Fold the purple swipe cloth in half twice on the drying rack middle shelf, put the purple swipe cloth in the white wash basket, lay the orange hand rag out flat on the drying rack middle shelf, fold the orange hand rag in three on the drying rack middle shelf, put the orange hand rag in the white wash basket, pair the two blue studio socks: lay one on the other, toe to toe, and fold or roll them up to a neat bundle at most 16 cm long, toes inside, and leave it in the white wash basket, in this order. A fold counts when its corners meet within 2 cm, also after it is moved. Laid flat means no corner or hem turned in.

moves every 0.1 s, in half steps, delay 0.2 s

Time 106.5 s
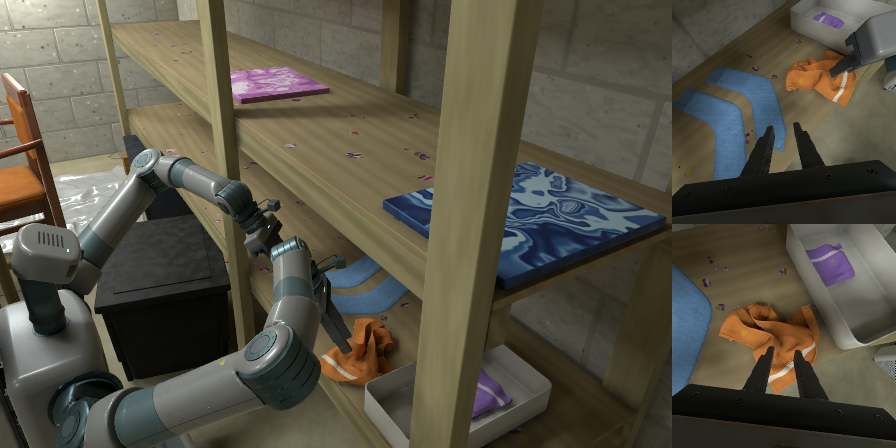C529 R502709483542591500497501400037e476643397 L476696531557582490481501402036e369643591

hold
hold
R497498501
hold
hold
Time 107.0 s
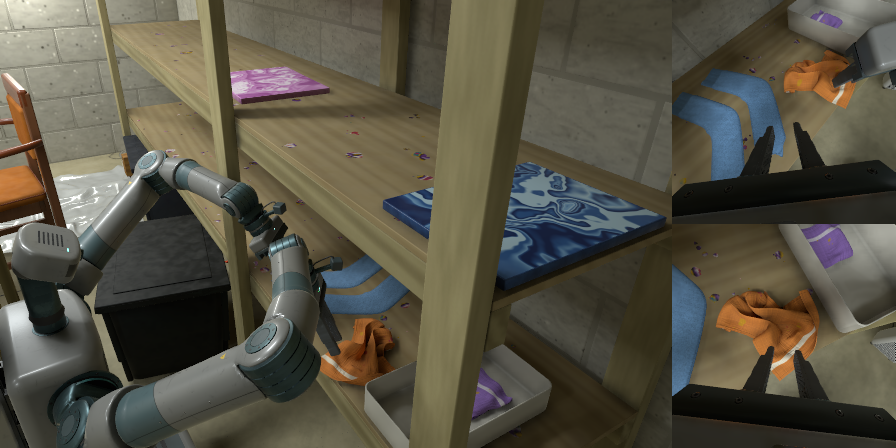C529 R498710483537593497493500400037e476642400 L478696530557582489480501402036e372644589

L499498502
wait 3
R501522503500492500500
R504544505500484500500
R504558505500482500500
R504554505500484500500
R501546503
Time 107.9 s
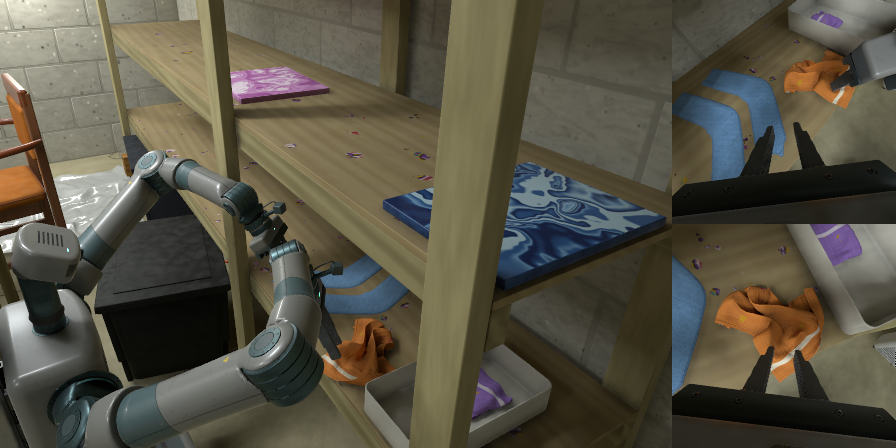C529 R499714484537593499498500400037e478644400 L478696530557582489480501402036e372644589

R499538502
R500524500
R498516499500500500490
hold
R496518498499500502490
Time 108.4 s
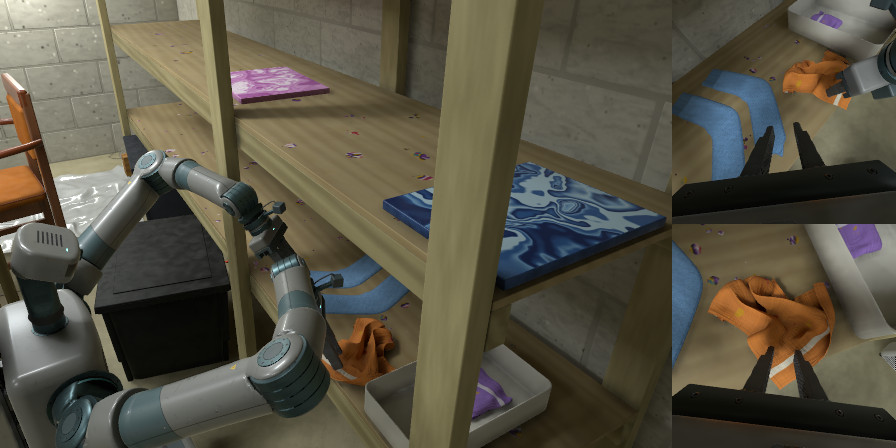C529 R499721484538592502504500400036e480649399 L477696530557582489480501402036e372644589

R496518498499500502490 L500498500
R495518497499500502490
R495518497498500504491
R495518497498500504493
hold
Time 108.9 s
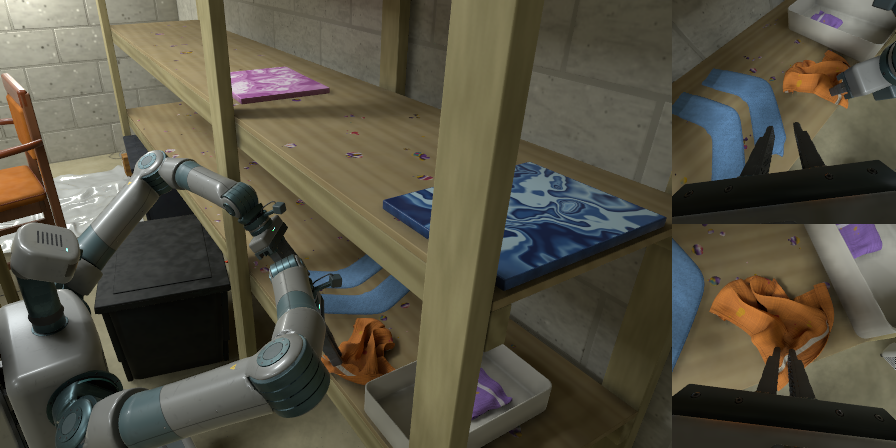C529 R499721485539592503504501400009e480649399 L478696530557582489480501402036e372644589

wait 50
R497512496
R497506496
R497504496497500501495
hold
hold
